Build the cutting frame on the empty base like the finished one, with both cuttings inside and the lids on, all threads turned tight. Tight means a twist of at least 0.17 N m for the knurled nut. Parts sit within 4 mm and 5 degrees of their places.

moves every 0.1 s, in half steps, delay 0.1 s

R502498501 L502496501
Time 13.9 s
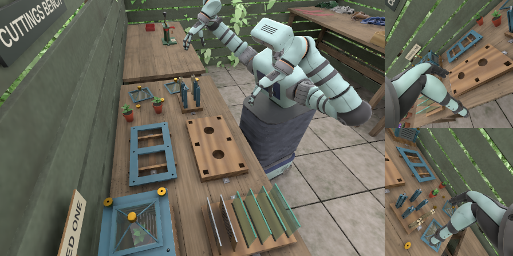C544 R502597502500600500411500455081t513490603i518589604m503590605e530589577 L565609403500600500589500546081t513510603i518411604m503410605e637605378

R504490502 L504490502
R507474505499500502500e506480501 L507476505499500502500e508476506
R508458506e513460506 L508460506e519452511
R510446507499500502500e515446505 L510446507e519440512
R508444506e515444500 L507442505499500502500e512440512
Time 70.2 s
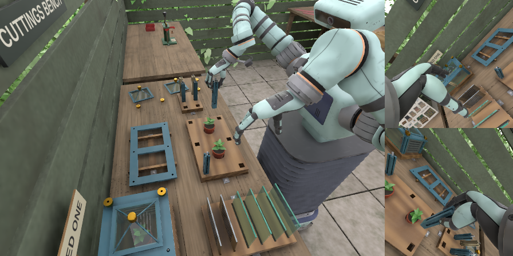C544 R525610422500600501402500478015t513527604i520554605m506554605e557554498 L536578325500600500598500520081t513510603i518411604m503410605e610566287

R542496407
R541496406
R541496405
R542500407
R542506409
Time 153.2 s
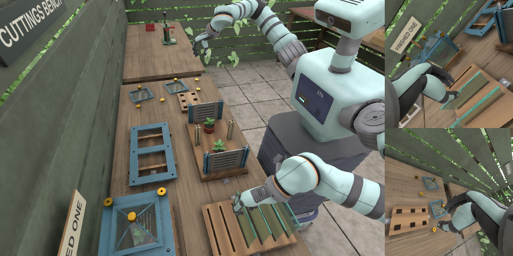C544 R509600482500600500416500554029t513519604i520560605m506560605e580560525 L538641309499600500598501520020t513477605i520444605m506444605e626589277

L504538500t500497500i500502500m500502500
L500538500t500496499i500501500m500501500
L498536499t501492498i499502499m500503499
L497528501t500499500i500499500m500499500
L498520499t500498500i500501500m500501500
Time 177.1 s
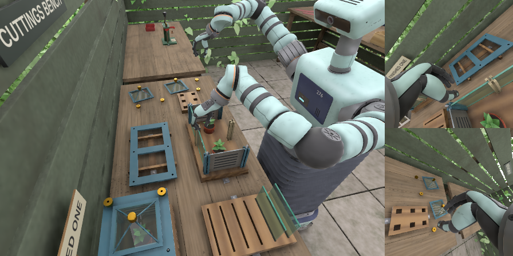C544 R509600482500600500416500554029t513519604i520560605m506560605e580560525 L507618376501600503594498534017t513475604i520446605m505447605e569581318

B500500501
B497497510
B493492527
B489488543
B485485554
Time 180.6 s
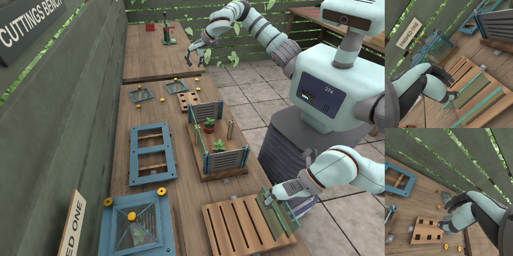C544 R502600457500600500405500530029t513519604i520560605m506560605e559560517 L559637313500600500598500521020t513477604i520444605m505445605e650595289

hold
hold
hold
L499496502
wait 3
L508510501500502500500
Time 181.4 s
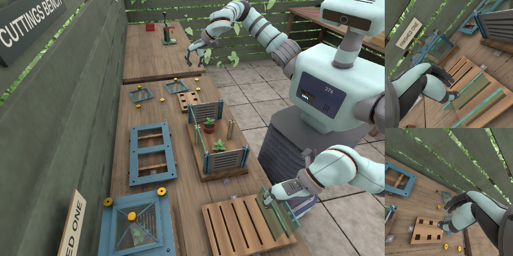C544 R502600457500600500405500530029t513519604i520560605m506560605e559560517 L558637314500600500598500521020t513477604i520444605m505445605e650596289

L512526503t500497500i500502500m500503500
L508542501499502502500i500501500m500501500
L502554501t500493499i500502500m500503499
L497550501t500499500i501500500m500501500
L496538500t500497499i500502499m500503499
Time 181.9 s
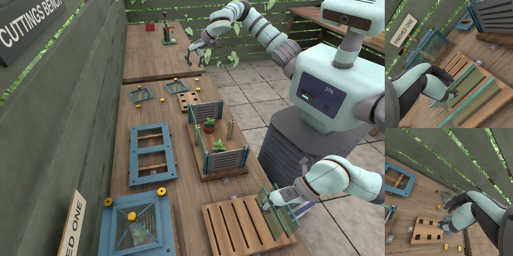C544 R502600457500600500405500530029t513519604i520560605m506560605e559560517 L559649314500600500598500519013t513472604i520446605m505447605e651601289

L498520499t500502500i500502500m500500501
L502504501t500499500i500501500m500501500
Lt500495499i500502500m500502499
Lt500500501i500501501m500502500
Lt500498500i500504500m500504500
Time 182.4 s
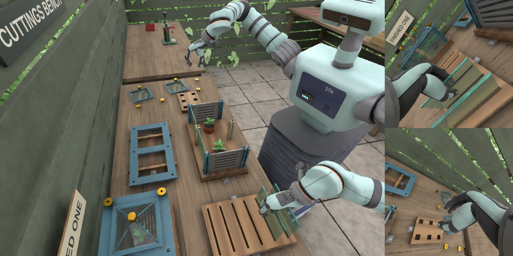C544 R502600457500600500405500530029t513519604i520560605m506560605e559560517 L559652314500600500598500519009t513470604i520448605m505450605e650603289

Lt500498501i500504500m500504501
Lt500496500i500506500m500505500
Lt500496500i500505500m500505500
Lt500495500i500505500m500505500
Lt500499499i500502499m500501499
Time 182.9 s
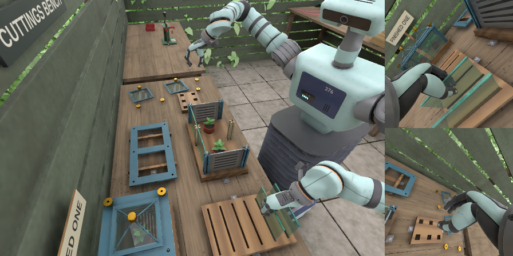C544 R502600457500600500405500530029t513519604i520560605m506560605e559560517 L558652314500600500598501519001t513469605i520455606m506455606e650603289

Lt500494498i499502499m500502498
Lt501492497
Li499503499m500503498
hold
Lm499504499
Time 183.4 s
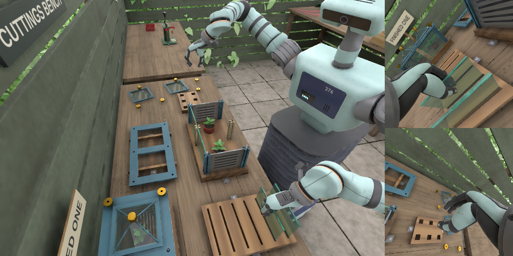C544 R502600457500600500405500530029t513519604i520560605m506560605e559560517 L558652314500600500598500519000t513467604i520454605m506455605e650603289

hold
L502494501
L502474501
L502454501
L503442503
L502432505
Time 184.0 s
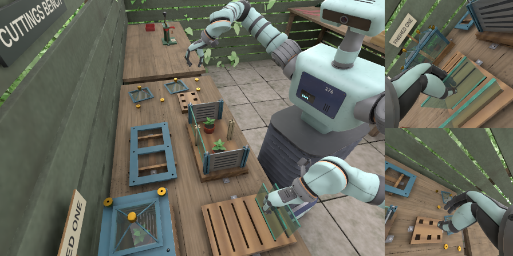C544 R502600457500600500405500530029t513519604i520560605m506560605e559560517 L558644314499600500598501519000t513468604i520454605m505455606e650599289

L500420511
L498410521
L495408537
L491412551
L488424567
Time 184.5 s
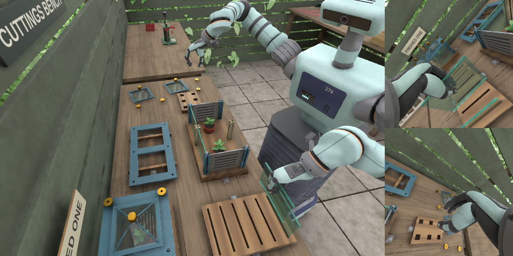C544 R502600457500600500405500530029t513519604i520560605m506560605e559560517 L557621321499600500598501519000t513468604i520454605m505455606e645589290

L487436581499500502500
L484450591
L483464595
L482474597
L482482601502500501500
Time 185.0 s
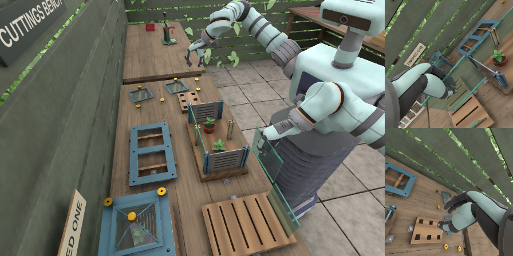C544 R502600457500600500405500530029t513519604i520560605m506560605e559560517 L552609346499600499598501520000t513468604i520454605m505455606e626580298

L482486601
L483488599501500503500
L483488599
L483488599
L483488599e436478577
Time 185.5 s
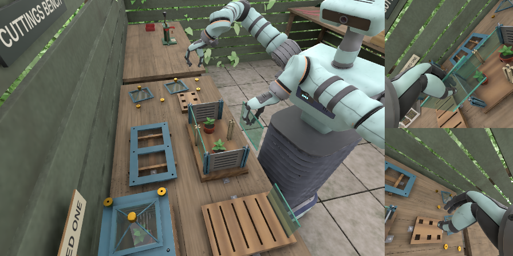C544 R502600457500600500405500530029t513519604i520560605m506560605e559560517 L546606377498600499598502520000t513468604i520454605m505455606e607571314

L482488601501500503500e440482579
L483490599e450484581
L484490598t500494498m500504498e455488583
L484488598
L484492598501500503500
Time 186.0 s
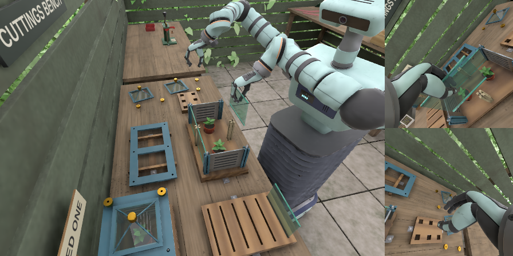C544 R501600458500600500405500530029t513519604i520560605m506560605e559560517 L540604403498600499598502520000t513468604i520454605m505455606e593565339

L486504588
L489516571
L493528547
L497536523
L501532507
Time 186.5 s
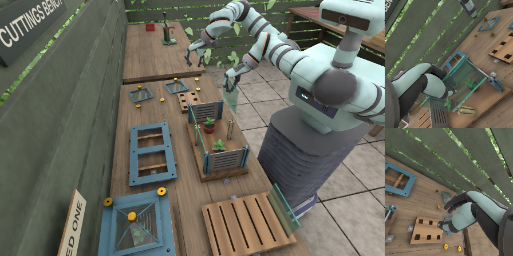C544 R501600458500600500405500530029t513519604i520560605m506560605e559560517 L537611420497600499598503520000t513468604i520454605m505455606e588567355

L503520499
L503508499
hold
hold
hold
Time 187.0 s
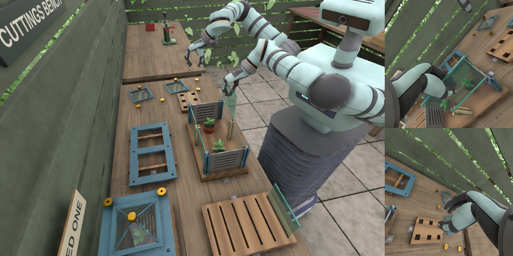C544 R502600458500600500405500530029t513519604i520560605m506560605e559560517 L537614420497600499598503520000t513468604i520454605m505455606e587569355

hold
hold
L505496498
L506496496
hold
hold
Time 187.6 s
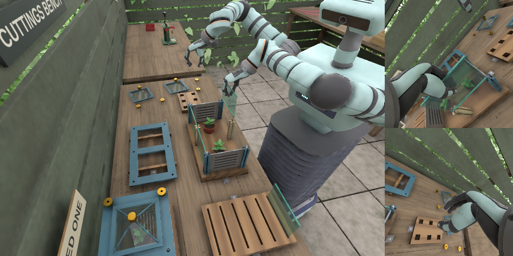C544 R501600458500600500405500530029t513519604i520560605m506560605e559560517 L537614420497600499598503520000t513468604i520454605m505455606e587569354

hold
L500506500498504504500
L497512501498510506500e492528494
L498508499
hold
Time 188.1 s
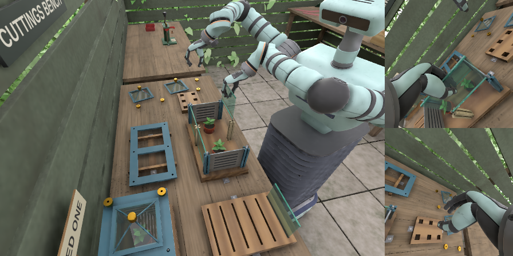C544 R501600457500600500405500530029t513519604i520560605m506560605e559560517 L536616420494600499599506516000t513468604i520454605m505455606e586573353

hold
hold
hold
L504498500
L504502500500502500500
L504506500
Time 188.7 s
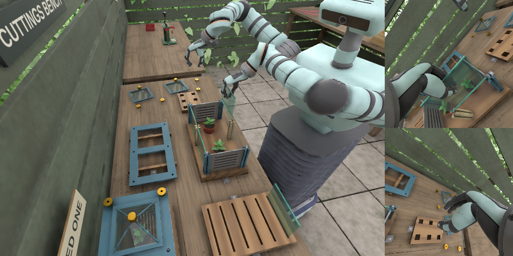C544 R502600458500600500405500530029t513519604i520560605m506560605e559560517 L536617420494600499599506516000t513468604i520454605m505455606e586573353

L503510499
L503512499
L504510500
L504506500
hold
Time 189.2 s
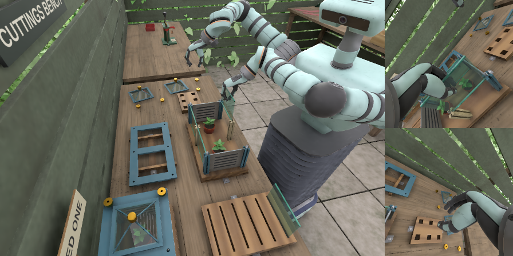C544 R501600458500600500405500530029t513519604i520560605m506560605e559560517 L536620420494600498599506515000t513468604i520454605m505455606e586575353

hold
hold
L503514497
L503534497
L503546499
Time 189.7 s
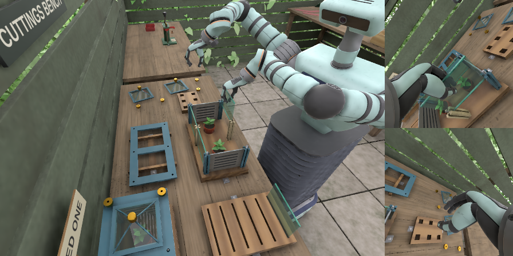C544 R502600458500600500405500530029t513519604i520560605m506560605e559560517 L536625420494600499599506515000t513468604i520454605m505455605e585577353

L503554499
L503556499
L503556499
L504550500
L504540500
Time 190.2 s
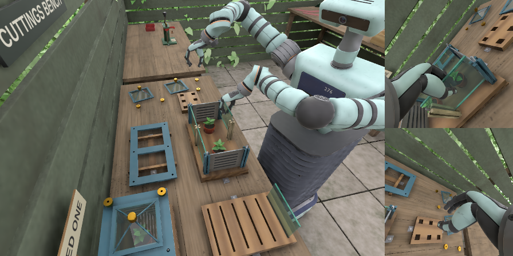C544 R501600458500600500405500530029t513519604i520560605m506560605e559560517 L536641420494600498599506515000t513468604i520454605m505455605e583586353

L503528499
L503518499
hold
L503498499
hold
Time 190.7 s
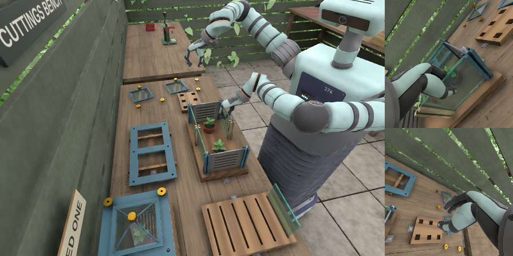C544 R502600458500600500405500530029t513519604i520560605m506560605e559560517 L536645420494600499599506515000t513468604i520454605m505455605e583590353

hold
Lt500497499i500501500m500502499
L503494499t500501500i500501500m500501500
L503492499i500499500m500499500
L503488499t500501500i500498500m500498500
L503468499t500502500i500497500m500497500
L503444499t500499500i500500499m500500499
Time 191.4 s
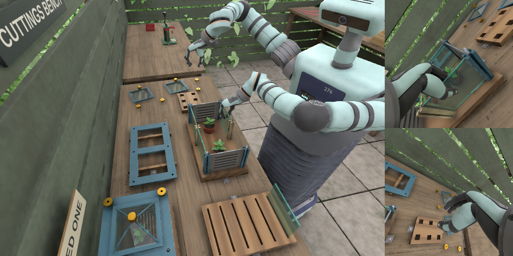C544 R501600458500600500405500530029t513519604i520560605m506560605e559560517 L536641420494600499599506515005t513470605i520452606m505453606e583588353

L505422493t500504500i500495500m500494500
L509412484t500507500i500492500m500491500
L519428451500498500500
L529452419501498498500t500504500
L532476401e533494410
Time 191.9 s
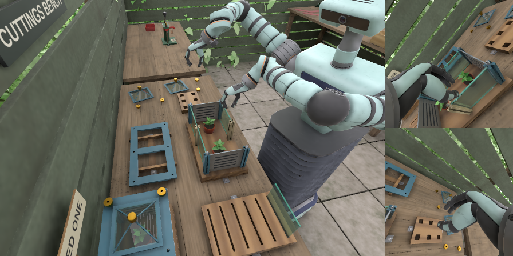C544 R502600458500600500405500530029t513519604i520560605m506560605e559560517 L540624410494600499599506516019t513477605i520445605m505445605e588576342

L535494395499498497500e538508407
L535502395e545514406
L536502398499498497500
L535502395500498496500
L535502393
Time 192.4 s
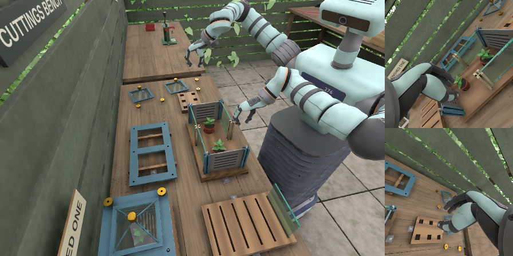C544 R501600458500600500405500530029t513519604i520560605m506560605e559561517 L548624381496600499599504517020t513477605i520444605m505444605e602578316

L537504394499498497500
L537502394
L535502395499498497500
L534502397
L534502397501498498500
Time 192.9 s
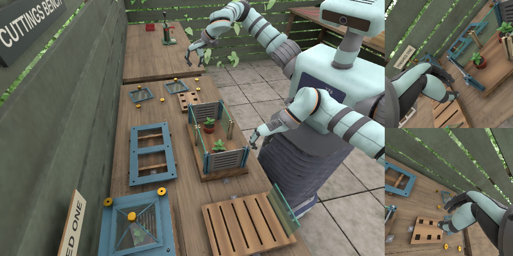C544 R502600457500600500405500530029t513519604i520560605m506560605e559561518 L558625350498600499598503518020t513477605i520444605m505444605e627582297

L534502397501498498500
L535500395499498497500
L535502400499498497500
L531512409
L525522422501498498500
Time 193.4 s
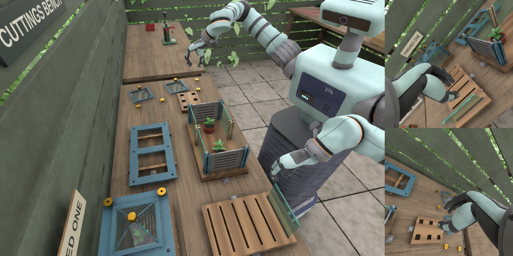C544 R502600457500600500405500530029t513519604i520560605m506560605e559561517 L566627324499600500598501519020t513477605i520444605m505444605e654584290

L519532445
L512540468
L506534487
L503522497
L501510503
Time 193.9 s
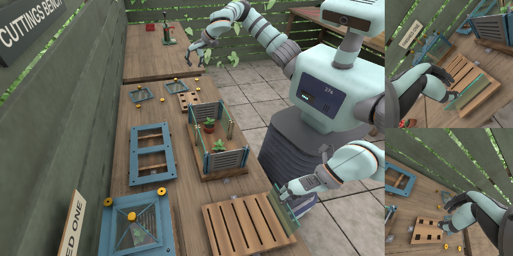C544 R502600457500600500405500530029t513519604i520560605m506560605e559561517 L569636316500600500598500520020t513477605i520444605m505444605e660586290

hold
hold
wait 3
L501498503
hold
hold
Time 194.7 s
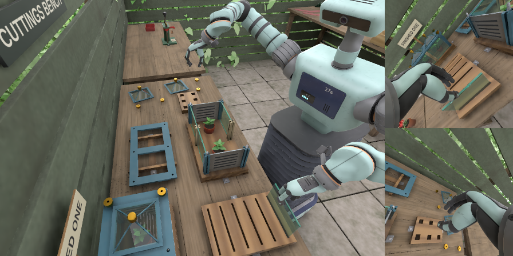C544 R502600457500600500405500530029t513519604i520560605m506560605e559561517 L569637316500600500598500520020t513477605i520444605m505444605e660587289

hold
L507510503500498500500
L512524503
L508534501
L504538500t500497500i500503500m500503500
L500538500t500495499i500502499m500502499
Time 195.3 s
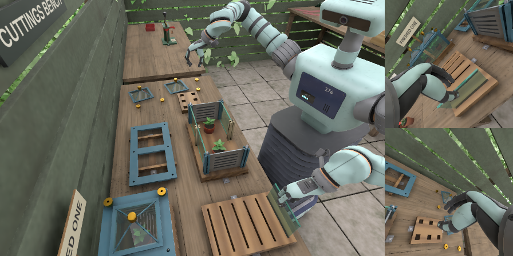C544 R502600457500600500405500530029t513519604i520560605m506560605e559561517 L570643316500600500598500521020t513477605i520444605m505444605e660590289

L497536501t500498500i500502500m500502500
L496530500t500497500i500501500m500502500
L496522498t500494498i500503499m500503499
L498510499498500499500t500501500i500501500m500501500
Lt500502500
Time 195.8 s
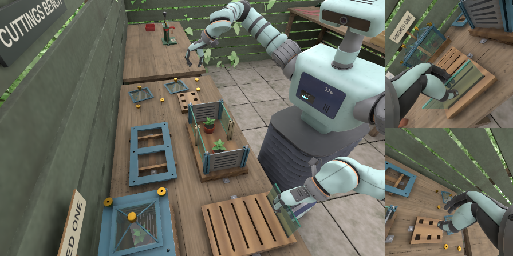C544 R502600457500600500405500530029t513519604i520560605m506560605e559561517 L569652316500600500598500521010t513471603i520448605m505448605e658594289

hold
Lt500499500i500502500m500502500
Lt500497500i500504500m500505500
Li500505500
Lt500497500i500505500m500505500
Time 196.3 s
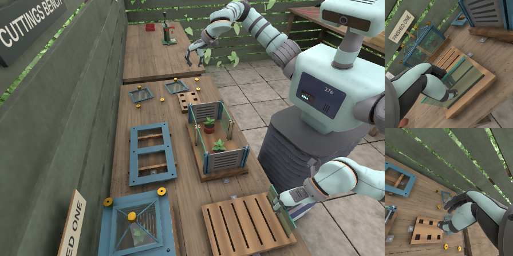C544 R502600457500600500405500530029t513519604i520560605m506560605e559561517 L569652316500600499598500521007t513471604i520451605m505451605e658594289

Lt500497500i500505500m500505500
Lt500497500i500505500m500505500
Lt500497501i500505500m500504500
Lt500497499i499501499m500501499
Lt501493497i499502498m499502498
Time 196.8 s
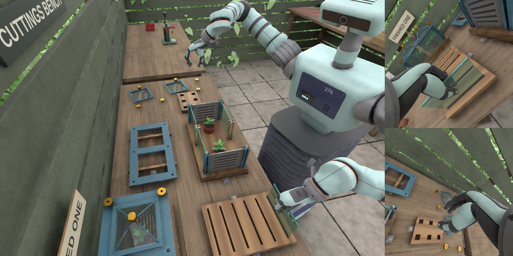C544 R502600457500600500405500530029t513519604i520560605m506560605e559561517 L569652316500600499598500521001t513470605i521456606m506456606e658594289

hold
Lt501491497i499505498m500506498
hold
hold
hold
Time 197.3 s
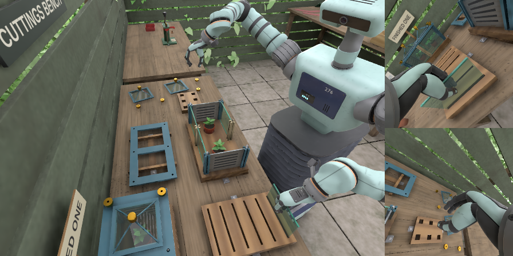C544 R502600457500600500405500530029t513519604i520560605m506560605e559561517 L569652316500600499598500521000t513469604i520456606m506456606e658594289

hold
L502474501
L502450501
L501436503
L501426507
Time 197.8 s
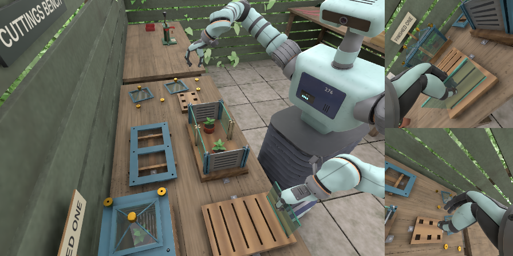C544 R502600457500600500405500530029t513519604i520560605m506560605e559561517 L569645316500600499598500521000t513469604i520457606m506457606e659590289

L497414516
L491404525499500502500
L484404541
L481410559
L474424576
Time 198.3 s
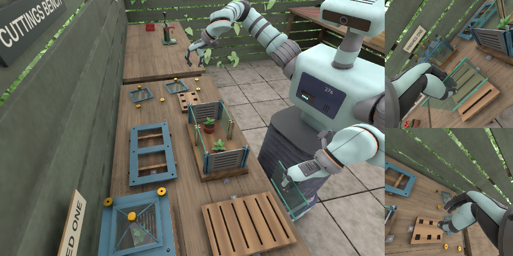C544 R502600457500600500405500530029t513519604i520560605m506560605e559561517 L566621323499600499598501521000t513469604i520457606m506457606e652581291

L469442587501500503500
L468458595
L468470599
L465480600
L464486602
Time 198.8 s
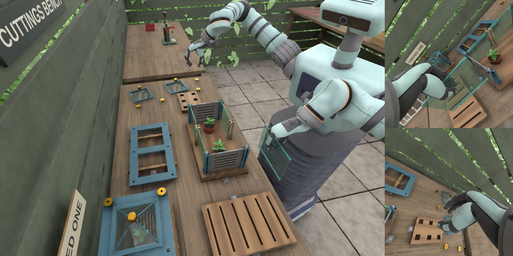C544 R502600457500600500405500530029t513519604i520560605m506560605e559561517 L556609351499600499598501521000t513469604i520457606m506457606e627574299

L466488603501500503500
L467488601
L468492595
L472500584499500502500
L481514559
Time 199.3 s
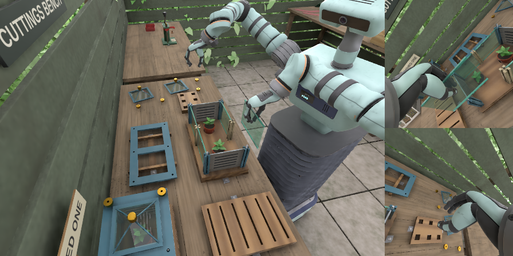C544 R501600458500600500405500530029t513519604i520560605m506560605e559561517 L547607376498600499598502521000t513469604i520457606m506457606e606567318

L489528536
L497530516
L503522503501502503500
L503510499
L503500499502500501500
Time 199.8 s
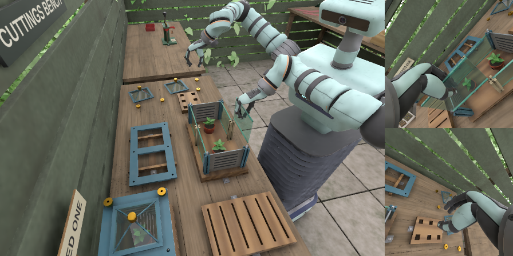C544 R501600457500600500405500530029t513519604i520560605m506560605e559561517 L544614384497600498598503521000t513469604i520457606m506457606e601570321

hold
hold
hold
hold
L503498497
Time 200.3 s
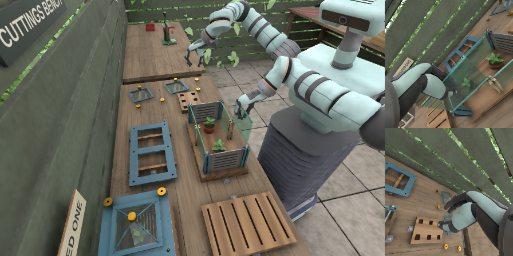C544 R501600458500600500405500530029t513519604i520560605m506560605e559561517 L544614384497600499598503521000t513469604i520457606m506457606e601570321

L504498495
hold
hold
hold
L504500502497502503500
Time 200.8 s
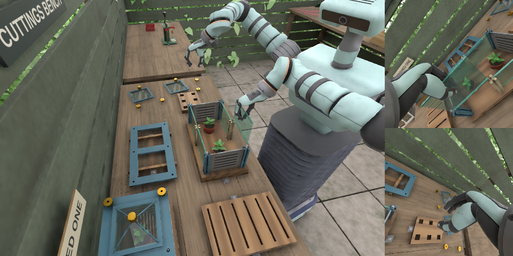C544 R501600458500600500405500530029t513519604i520560605m506560605e559561517 L544614383497600499598503521000t513469604i520457606m506457606e601570321

L504504502495504507500
L504510502t501491498i499503499
L503516499
L503518499
L503516499
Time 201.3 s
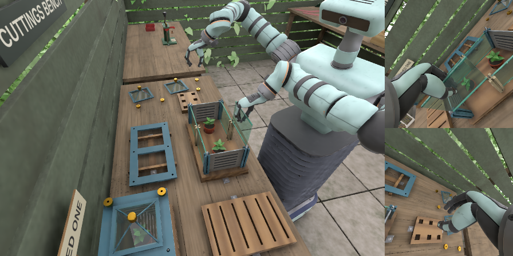C544 R501600457500600500405500530029t513519604i520560605m506560605e559561517 L544619384494600497598506519000t513469605i520456606m506457606e601573321

L504508500
L504500500
hold
hold
L503514499
L503534499
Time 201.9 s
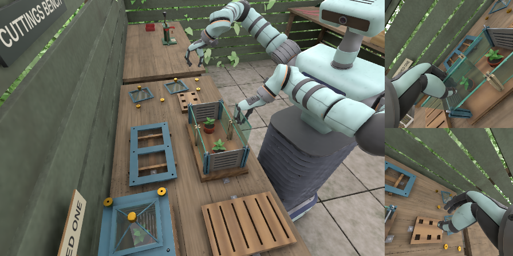C544 R502600458500600500405500530029t513519604i520560605m506560605e559561517 L544621384494600497598506519000t513469605i520456606m506457606e600574321

L503548499
L503554499
L503558499
L503556499
L504550500
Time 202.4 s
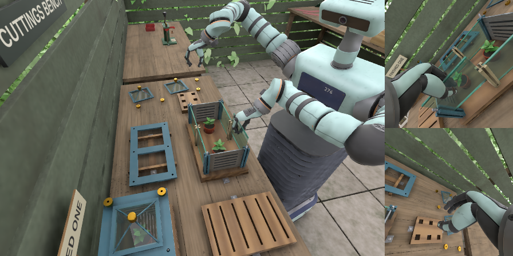C544 R501600457500600500405500530029t513519604i520560605m506560605e559561517 L544637383494600497598506519000t513469605i520456606m506456606e597584320

L504540500
L503530499
L503518499
L503506499
hold
